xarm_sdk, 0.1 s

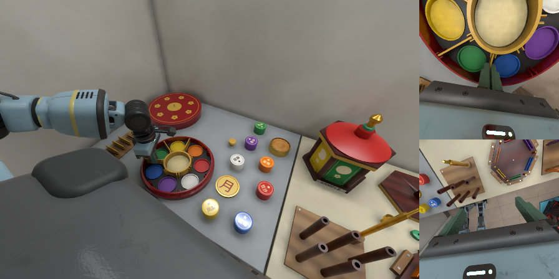R 389 -290 282, 1 1 -100, 0 -100 -1, 110. L 370 433 32, 0 0 -100, -87 -49 0, 2. Base. Head 34 46. Camera 168 45 540, 57 39 -72, 56 -83 0
right.set_servo_cartesian([389.3, -290.0, 281.9, -179.6, -0.4, 0.0])
right.set_gripper_position(850)
left.set_servo_cartesian([370.2, 432.5, 32.1, -179.9, 0.0, -60.3])
left.set_gripper_position(15)
base.move(0.0, 0.0, 0.0)
head.move(34.2, 46.1)

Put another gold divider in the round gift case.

left.set_servo_cartesian([370.2, 432.6, 29.8, -179.9, 0.0, -60.3])
left.set_gripper_position(0)
head.move(34.1, 46.0)
